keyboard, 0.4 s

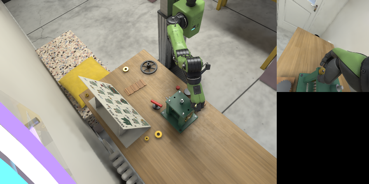R 192 880 418, -8 100 -2, 21 0 -98, 31, tips 15 24 124, 24 70 125, 7 70 125, -10 40 66. Base. Camera 1071, -10 86 50, 99 11 0

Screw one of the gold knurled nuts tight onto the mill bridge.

> a1 k1 q6 j4 x1
